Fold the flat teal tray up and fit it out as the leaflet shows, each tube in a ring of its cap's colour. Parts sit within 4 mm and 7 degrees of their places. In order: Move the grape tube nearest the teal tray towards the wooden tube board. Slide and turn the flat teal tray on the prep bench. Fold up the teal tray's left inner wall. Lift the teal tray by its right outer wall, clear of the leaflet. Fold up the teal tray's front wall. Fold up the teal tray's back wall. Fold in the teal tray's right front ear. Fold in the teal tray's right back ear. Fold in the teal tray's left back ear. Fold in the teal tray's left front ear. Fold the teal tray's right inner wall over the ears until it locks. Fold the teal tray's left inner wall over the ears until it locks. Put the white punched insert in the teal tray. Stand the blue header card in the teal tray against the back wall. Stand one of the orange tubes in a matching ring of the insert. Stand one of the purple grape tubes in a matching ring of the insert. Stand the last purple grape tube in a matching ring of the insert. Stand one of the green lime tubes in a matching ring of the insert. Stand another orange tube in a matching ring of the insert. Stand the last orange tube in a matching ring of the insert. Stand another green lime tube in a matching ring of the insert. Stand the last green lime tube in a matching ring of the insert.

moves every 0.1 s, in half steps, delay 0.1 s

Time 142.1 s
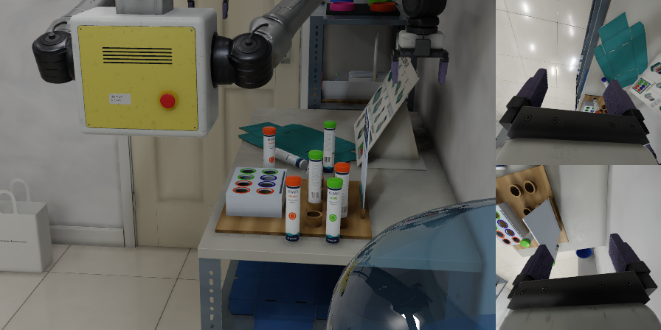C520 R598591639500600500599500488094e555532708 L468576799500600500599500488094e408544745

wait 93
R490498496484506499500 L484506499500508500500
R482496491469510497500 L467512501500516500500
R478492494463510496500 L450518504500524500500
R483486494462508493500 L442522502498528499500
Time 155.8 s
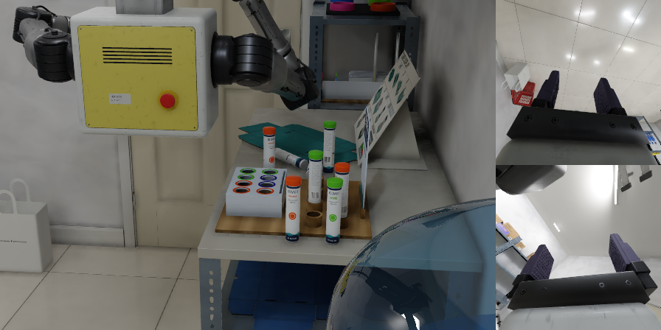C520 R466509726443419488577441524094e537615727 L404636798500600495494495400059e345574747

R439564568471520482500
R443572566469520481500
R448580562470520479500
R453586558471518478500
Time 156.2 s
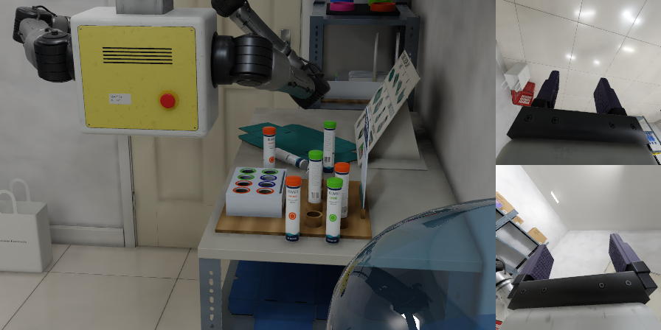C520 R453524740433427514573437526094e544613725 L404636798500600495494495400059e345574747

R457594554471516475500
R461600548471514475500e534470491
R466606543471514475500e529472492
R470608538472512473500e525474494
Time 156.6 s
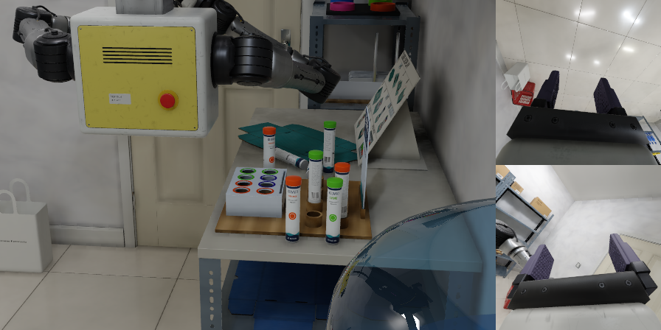C520 R444545751424445536565431532094e551608723 L404636798500600495494495400059e345574747

R476608532472512473500e519476495
R480608528474512474466e518472497
R485602524475512473500e512470500
R489592521473512471500e509464505
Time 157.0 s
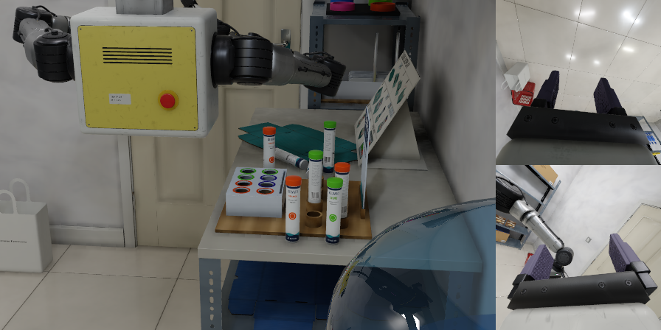C520 R439568758420469552555427541094e554603722 L404636798500600495494495400059e345574747

R488574519472514473500e499452513
R488558516474514474500e490440520
R486550510474512474500
R488552504472510473500
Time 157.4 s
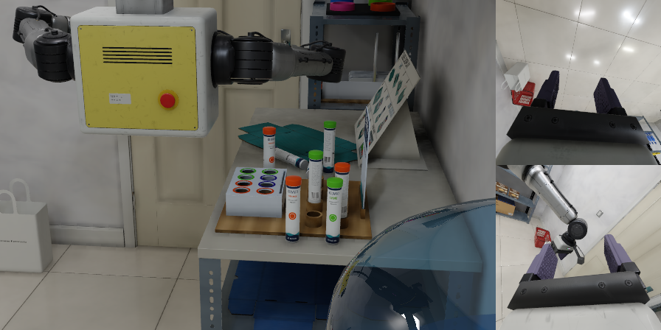C520 R436584762423497563545427551070e553593726 L404636798500600495494495400059e345574747

R494554499472510473500
R498560496473508471500
R503562492473506471500
R508564491473506471500e486458510
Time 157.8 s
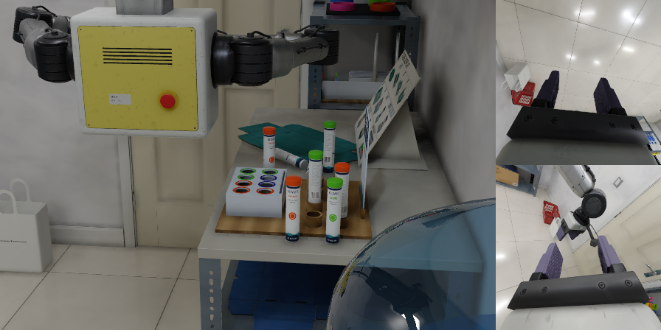C520 R435596762429525566534431563060e549583729 L404636798500600495494495400059e345574747

R511564486473506471500e486458508 Le500496500
R515564483473506471500e486460508
R520564479473506471500
R522560476473504471500
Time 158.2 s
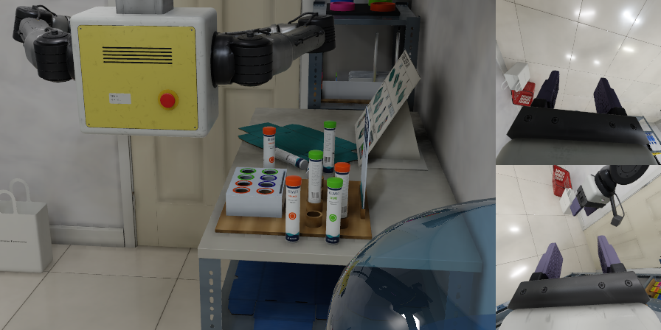C520 R438610758440552561524439575060e546575730 L404636798500600495494495400059e345573747

R524560473473504471500
R528556470473504471500
R530554467472502473500
R532552463472502473500
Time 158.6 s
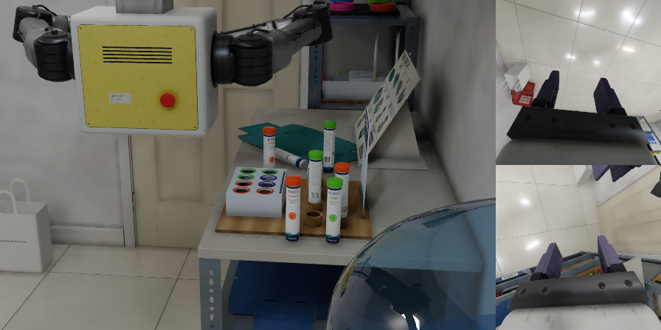C520 R444623752455574550514451586060e544571731 L404636798500600495494495400059e345573747

R533548462470502472500e483476504
R536544461470502472500
R537540459472502473500
R539536456472502473500
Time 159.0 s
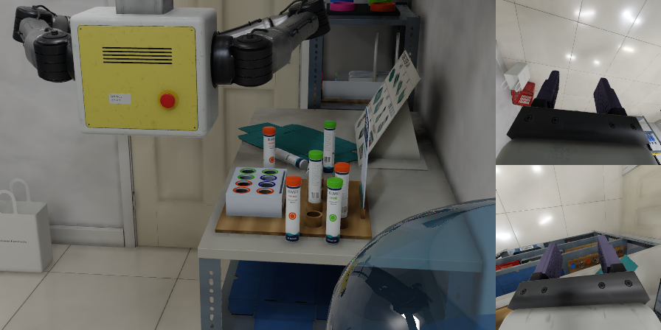C520 R451633744473591532508469595060e542567732 L404636798500600495494495400059e345574747

R538532453469502474500
R539528452469502474500
R539522452469502474500
R537518455471502478500
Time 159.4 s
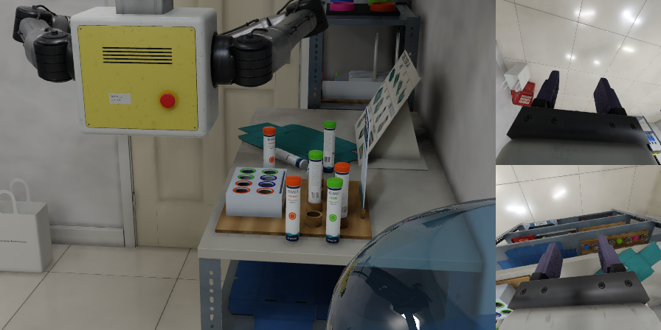C520 R460640733492599511505489599060e540566732 L404636798500600495494495400059e345574747

R524510473482502487500
R509504489
hold
hold
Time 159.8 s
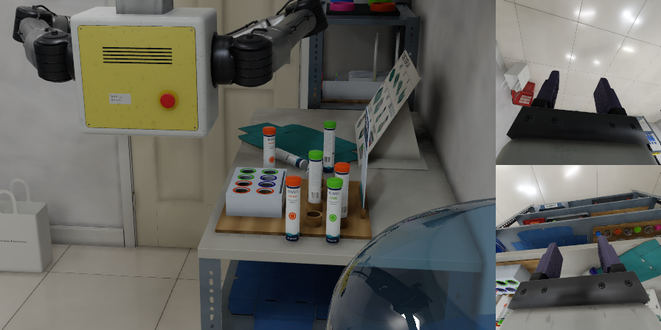C520 R464642728500600500506500600060e540566732 L404636798500600495494495400059e345574747

hold
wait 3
B502500495
B505500485
B508500474
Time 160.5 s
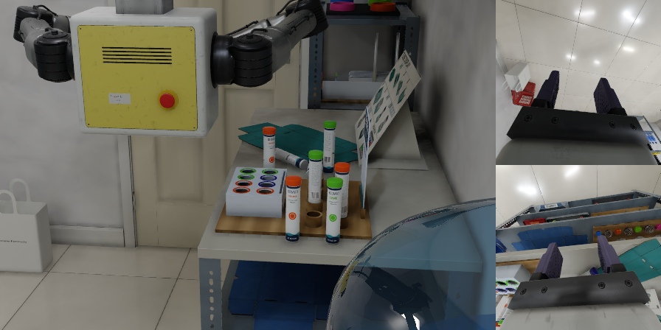C520 R465642729500600500507500600060e542566732 L407636799500600495492495400059e347574749

B511500464
B514501455
B517502447
B520502439
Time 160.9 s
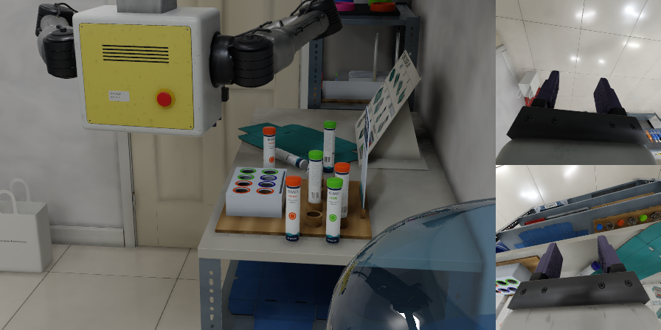C520 R476642731500600500520500598060e553566724 L428636808499600495479495402059e361574767

B522503433
B524505427
B525506424
B526508421
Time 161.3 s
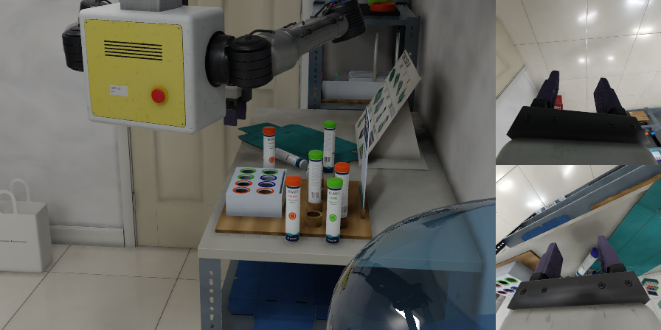C520 R494642732500600500541500591060e567566708 L463636818498600495459495409059e389574792

B525510420
B525511420
B523512423
B521513426
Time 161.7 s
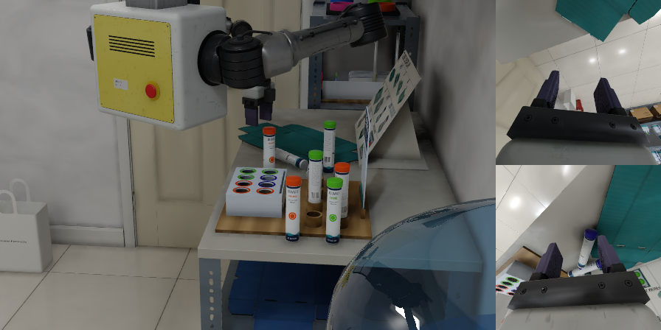C520 R511642730500600501561500579060e576566689 L501636821497600496438495422059e423574812

B519513431
B517513436
B514512443
B511511452
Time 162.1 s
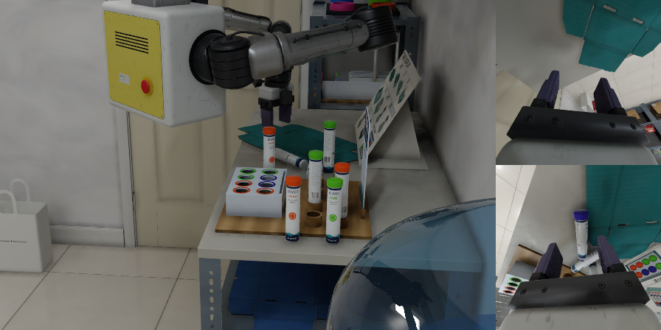C520 R522642725500600501576500565060e577566673 L530636816496600497424495435059e452574823

B508509461
B506506471
B504504481
B501502491
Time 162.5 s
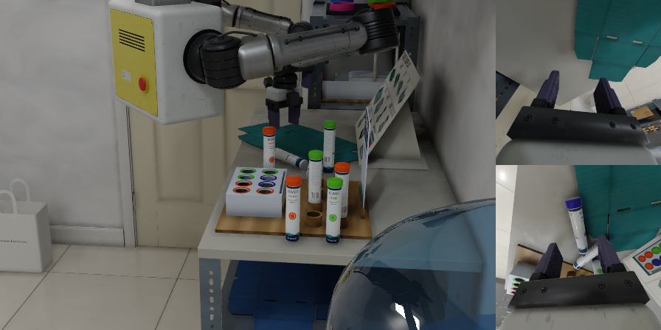C520 R526642722500600500581500558060e576566665 L543636812496600497418495442059e465574826

hold
hold
hold
hold
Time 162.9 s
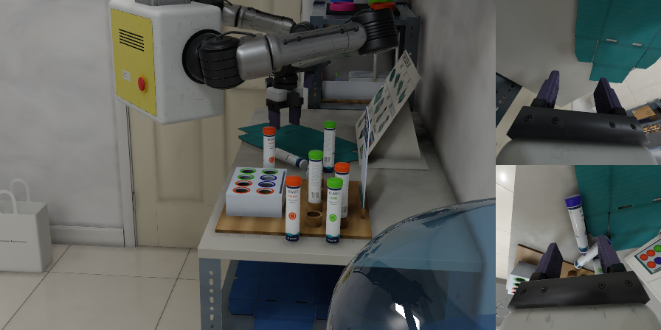C520 R526642721500600500582500558060e576566664 L543636811496600497418495443059e466574826

hold
hold
hold
hold
hold
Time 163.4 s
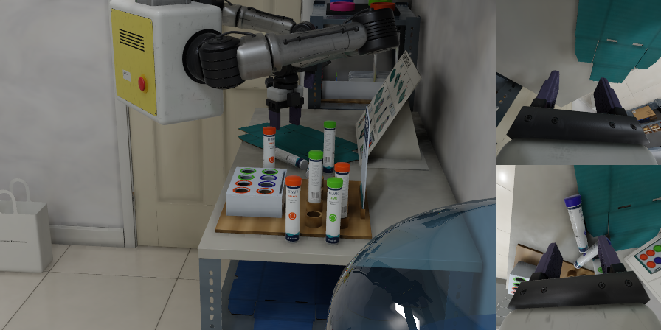C520 R526642722500600500582500558060e576566664 L543636811496600497418495443059e466574826

hold
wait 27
R501520498500500500497
R501542498500500500494
R502556497500498500500
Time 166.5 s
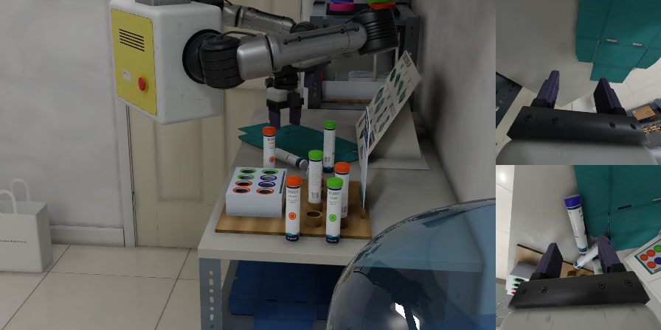C520 R526645721500600500582500558060e576570665 L543636811496600497418495443059e466574826

R502560497
R500556496
R499548497
R500544500
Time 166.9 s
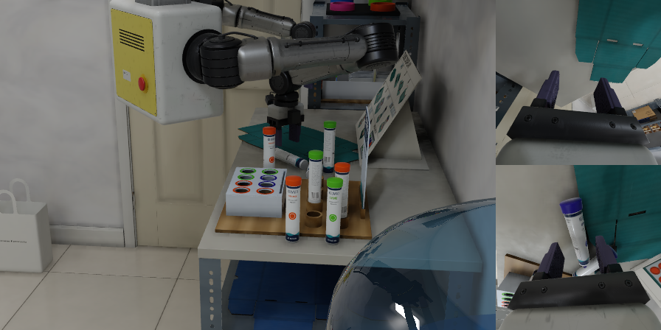C520 R526657721500600500581500558054e577578666 L543636811496600497418495443059e466574826

R500542500
R500538500e496522510
R500532500500500500497
R502518501
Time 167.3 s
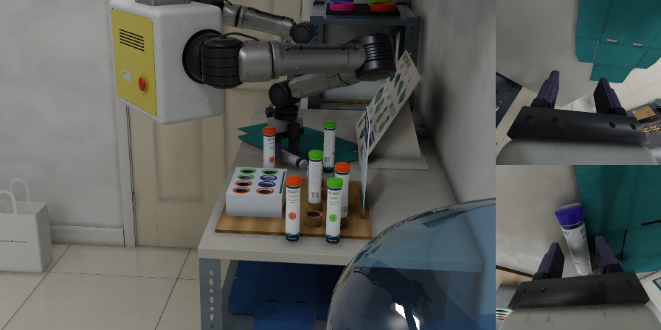C520 R526666721500600500581500559054e576583668 L543636811496600497418495443059e466574826

R500506500500500500497
hold
R500500500500500500494
hold
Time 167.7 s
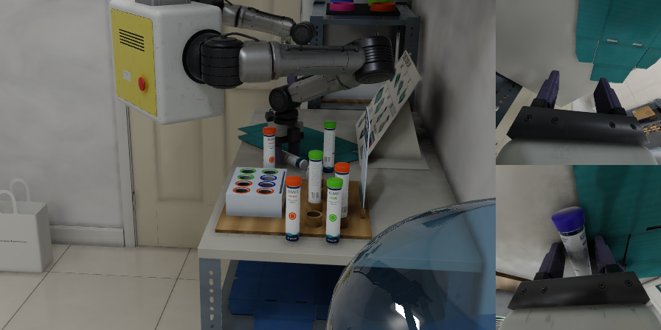C520 R526667721500600500581500559047e576584668 L543636811496600497418495443059e466574826

R500500500500500500494
hold
R500500500500500500494
hold
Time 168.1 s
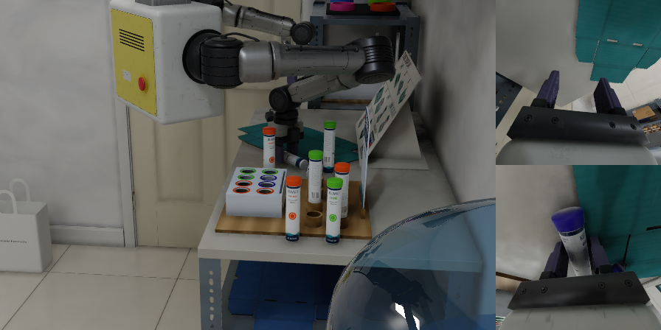C520 R526667721500600500581500559035e576584668 L543636811496600497418495443059e466574826

R500500500500500500494
hold
R500500500500500500494
hold
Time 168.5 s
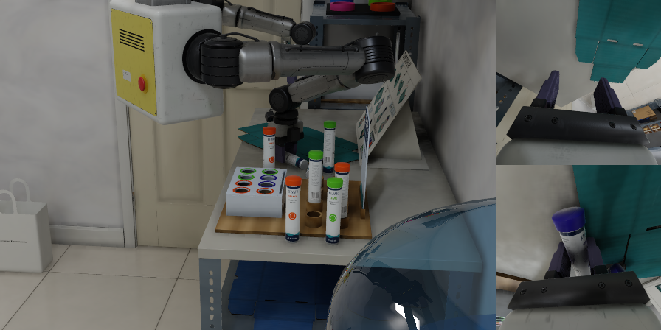C520 R526667721500600500581500559029e576584668 L543636811496600497418495443059e466574826

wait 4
R498484496
R493468489500498500500
R480468471500488500500
R468478457499476502500
R458490443499470502500
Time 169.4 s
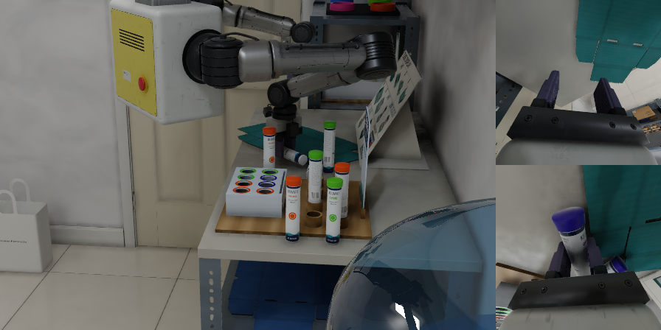C520 R523662717500600501577500564029e577580665 L543636811496600497418495443059e466574826

R457498440500470500500
R463508449500474500500
R473514464501480503500e498508503
R483518478499488502500e500510504
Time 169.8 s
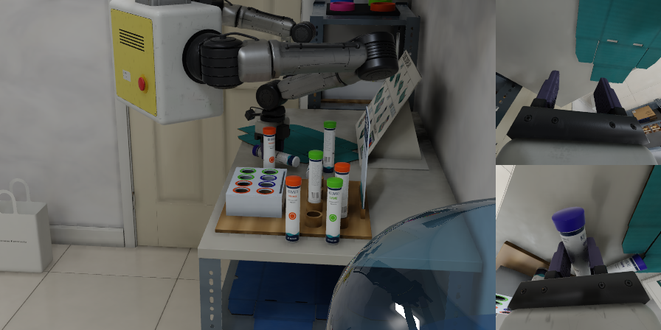C520 R515662705499600501562500578029e577582665 L543636811496600497418495443059e466574826

R490518489500496500500
R494520494
R498520496
hold
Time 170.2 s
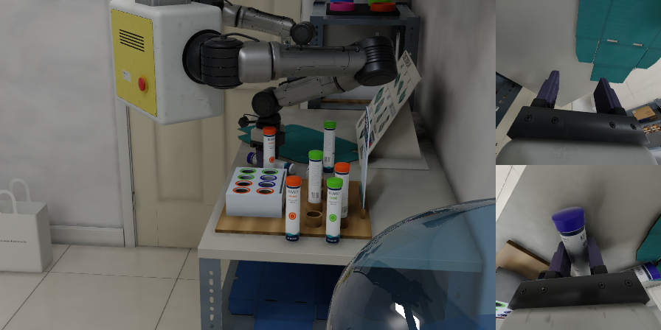C520 R513667703499600501560500580029e577586665 L543636811496600497418495443059e466574826

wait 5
R500502500500500500523
hold
hold
hold
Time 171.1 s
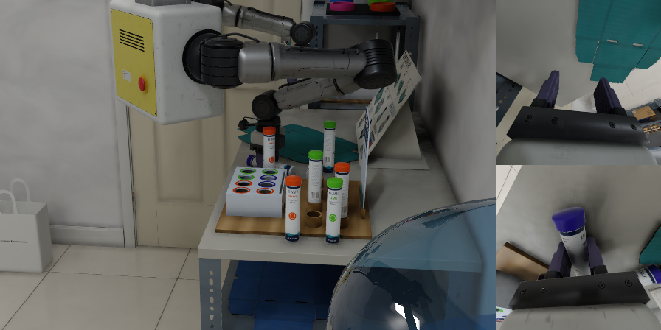C520 R513667703499600501560500580029e577586665 L543636811496600497418495443059e466574826

hold
hold
hold
hold
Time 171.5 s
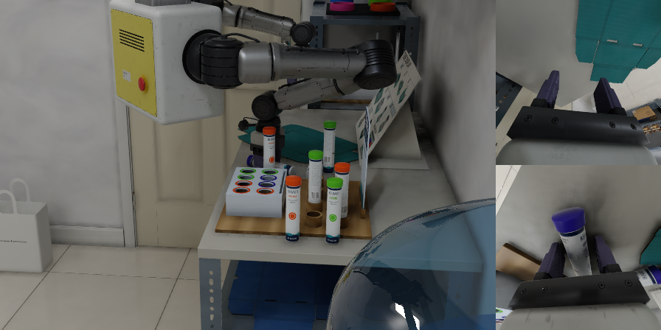C520 R513668703499600501560500580052e577586665 L543636811496600497418495443059e466574826

R500496500 L501502498
R502482501 L509508485
R501466503 L519514469500498500500
R501454510 L531524451
R502454523500504500503 L537532436500498500500
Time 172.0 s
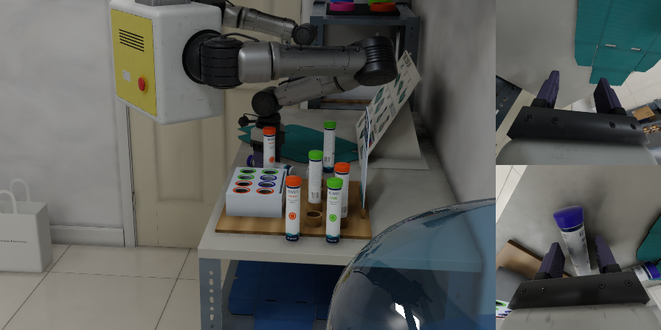C520 R513663703499600501560500580052e577581665 L545638807496600497419495442059e470576824

R504466550501510498500 L543536428500498500500e557512465
R508478575502514497504 L544536426500496500500e556512462
R507482591502516497500 L542532432
R508484597502516497505 L539530437500498500500
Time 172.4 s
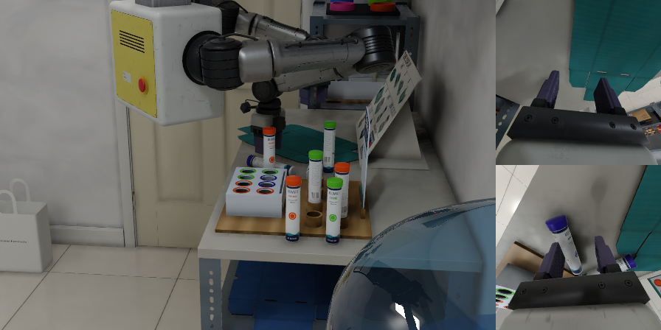C520 R514655715501600502566498575056e574576673 L554646791495600497420494440059e483579816

R508488597501516498500 L529526450500498500500
R508486594501516498500 L519518465
R507486591504516498500e477490549 L509510485
R507488584504514498500
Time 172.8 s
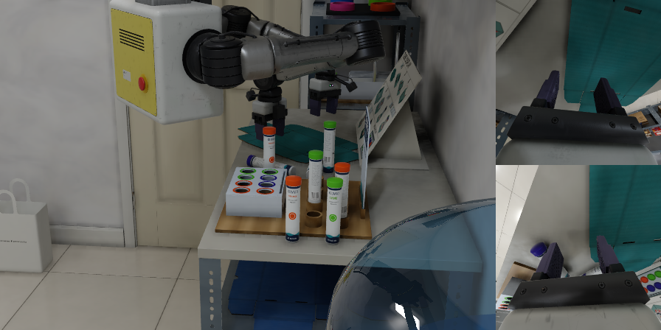C520 R516653736502600502575497566057e569575685 L560651782495600497421494439059e489583811

R505490564502512497500
R503494542501508498503
R502496520
hold
